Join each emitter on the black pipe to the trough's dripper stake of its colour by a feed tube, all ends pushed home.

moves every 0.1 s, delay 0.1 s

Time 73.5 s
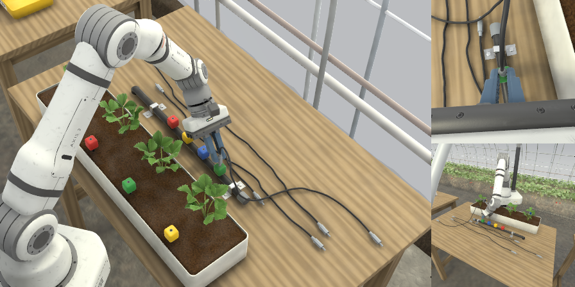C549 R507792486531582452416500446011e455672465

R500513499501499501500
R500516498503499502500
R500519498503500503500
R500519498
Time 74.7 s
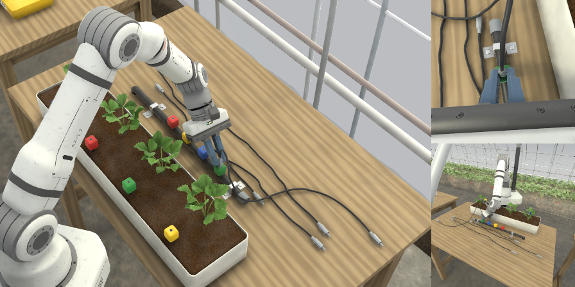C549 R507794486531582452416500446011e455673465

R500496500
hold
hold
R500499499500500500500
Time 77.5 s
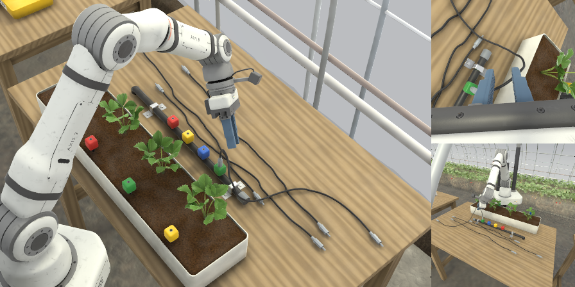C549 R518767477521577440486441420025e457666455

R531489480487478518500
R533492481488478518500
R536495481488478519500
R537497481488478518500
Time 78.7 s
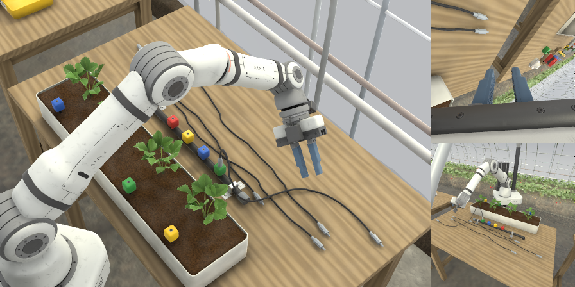C549 R565770455530561427586449493025e482687452

R541524490488477518500
R541527491488478518500
R540531492488478518500
R538533493488478518500
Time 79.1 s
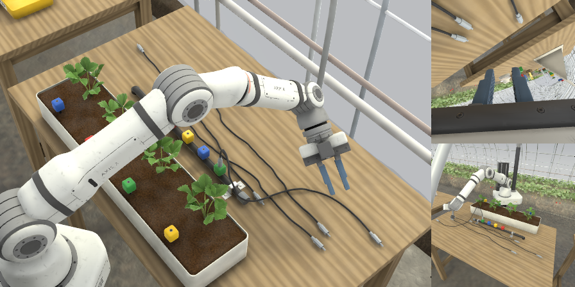C549 R582781451537558427593475527025e491702451

R533533495489479517500
R527531497491481515500
R519527497494488510500
R512521498497494504500
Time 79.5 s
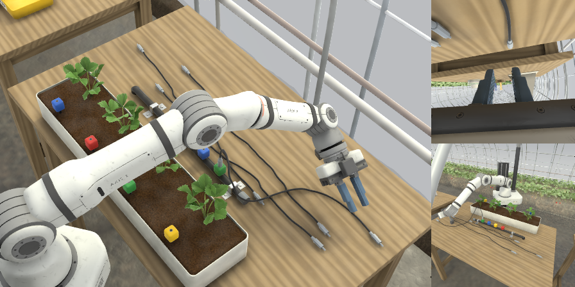C549 R594794449543557430586499552025e496716450

R506512499
hold
hold
hold
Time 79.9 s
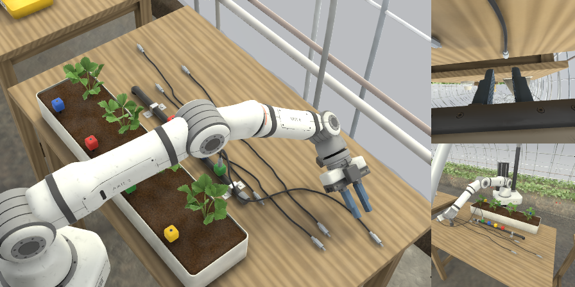C549 R595797449544557430585500553025e497720450

R507504491
R514508482
R519516475501500501500
R519520477
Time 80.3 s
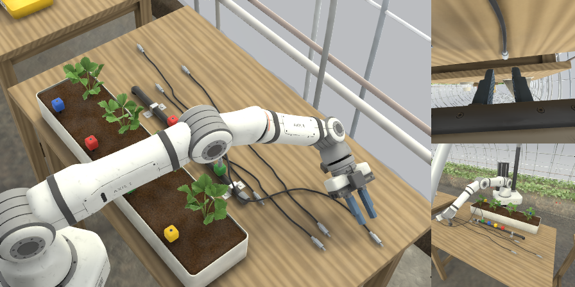C549 R600800443543557430585500553025e500724447

R514522482
R508519490
R503511497
hold
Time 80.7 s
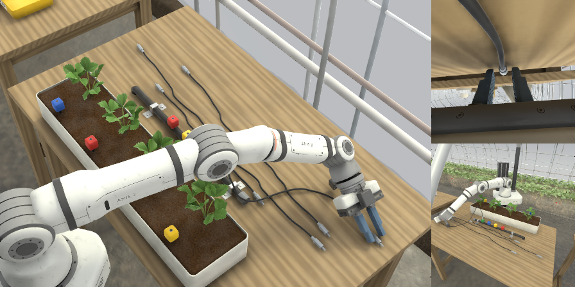C549 R604808438543558431585500553024e502733444

hold
R499500500500500500475
hold
hold
R500500500
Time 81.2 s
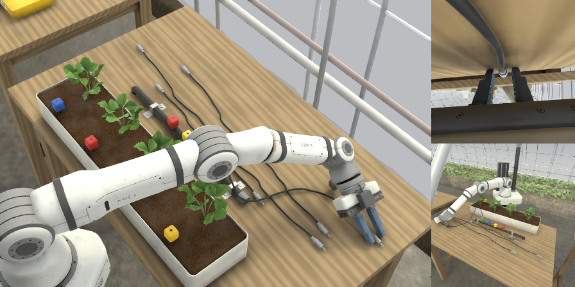C549 R604808438543557431585500553025e502733444

hold
hold
hold
hold
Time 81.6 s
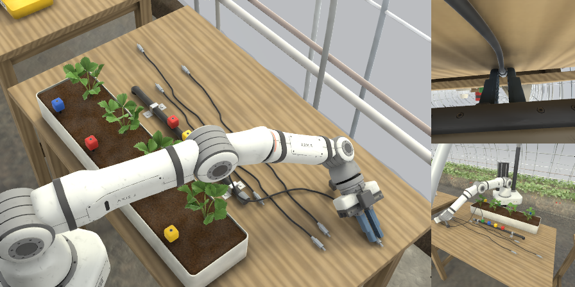C549 R604808438543558431585500553011e502733444

hold
hold
R499489499
R497476499501501499500
R493461499504505496500
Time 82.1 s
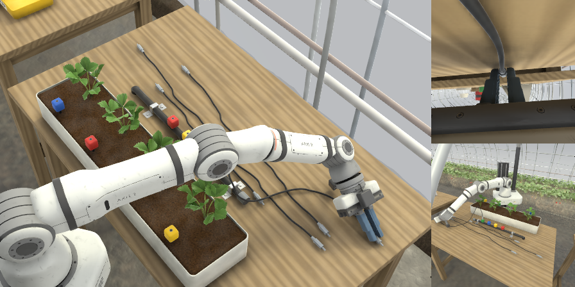C549 R603803438543558431585499553011e502728444

R488455498507510493500
R483451498509513491500
R478452497510514490500
R475453498509514490500
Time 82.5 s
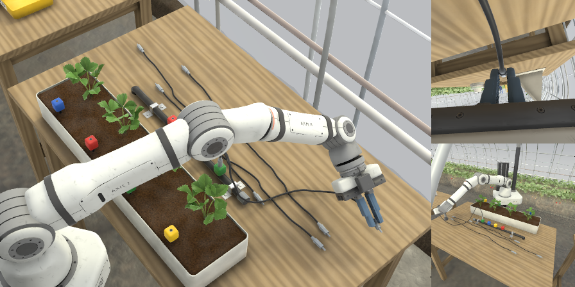C549 R596782437539561431592481535011e498708442

R472456498509514490500
R470459498509514490500
R468461498510514490500
R466463499510514491500
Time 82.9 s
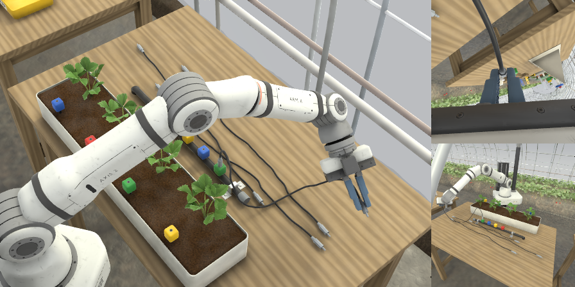C549 R585767437536564432593466516011e489688440

R465466500510514491500
R463469501509514490500
R462471501509514490500
R461473501510514490500
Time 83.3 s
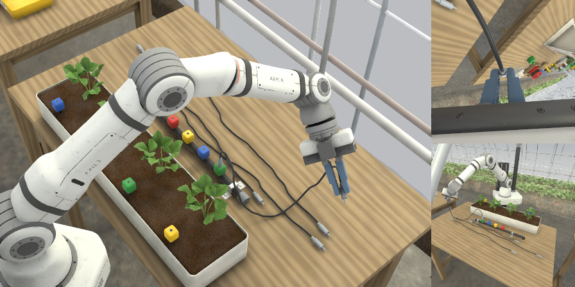C549 R570754437532568434588452493011e477671437

R461475502510514490500
R460478503510514490500
R459480503510514491500
R458482503510514491500
